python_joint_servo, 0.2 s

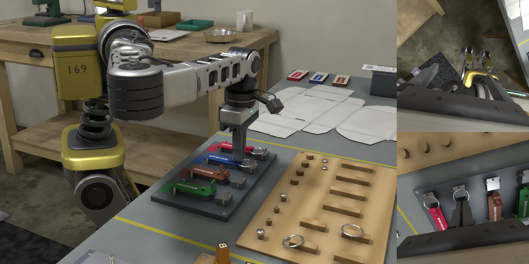R joints 77 99 -77 138 -89 89 -99, 260 -357 41, 0 -1 -100, -68 -74 0, 3. L joints 13 130 44 127 -23 100 -124, 180 214 303, 0 0 -100, 0 -100 0, 110. Torso joints 423. Base. Camera -52 -1162 457, 24 89 -39, 96 -26 0
right.servo_j([1.351, 1.734, -1.350, 2.403, -1.549, 1.551, -1.726])
right.gripper.move(0.003)
left.servo_j([0.235, 2.260, 0.767, 2.221, -0.395, 1.745, -2.160])
left.gripper.move(0.110)
torso.move(0.423)
base.move(0.000, 0.000, 0.000)

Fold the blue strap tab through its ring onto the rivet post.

right.servo_j([1.348, 1.731, -1.353, 2.402, -1.553, 1.547, -1.725])
right.gripper.move(0.007)
left.servo_j([0.233, 2.262, 0.768, 2.220, -0.395, 1.744, -2.161])
